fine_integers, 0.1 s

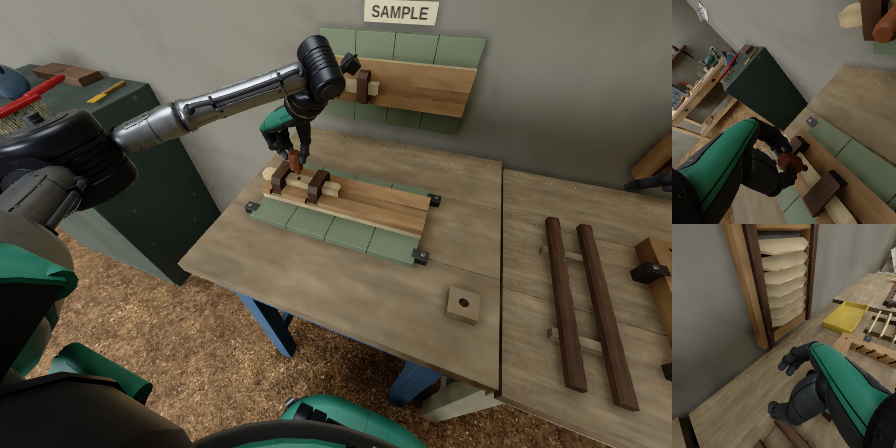R 639 -338 142, 58 27 -77, 42 -91 0, 48, tips 15 15 125, 24 78 125, 6 78 125, -10 40 66, -21 39 59. L 534 304 127, 0 1 -100, -27 -96 -1, 23, tips 15 -27 124, 24 -65 125, 6 -66 125, -10 -43 56, -22 -42 51. Base. Head 22 44. Camera 123 31 466, 59 27 -77, 37 -93 -4
63918,-33841,14164,-27588,-6062,-9998,4798,1470,1524,12476,2401,7829,12530,608,7815,12517,-963,3995,6593,-2123,3892,5929,53394,30358,12725,-31042,4197,-13,2275,1497,-2743,12425,2383,-6478,12519,581,-6558,12508,-1038,-4257,5555,-2186,-4154,5068,0,0,0,3791,7704

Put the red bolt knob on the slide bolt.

63928,-33865,14235,-27583,-6063,-10011,4849,1475,1525,12480,2396,7878,12527,584,7854,12512,-975,4013,6522,-2064,3875,5884,53409,30438,12327,-31018,4177,-30,820,1684,-4403,11922,2247,-5582,12245,570,-5874,12282,-1067,-4247,5607,-2142,-4151,5065,-1,11,0,3783,7703
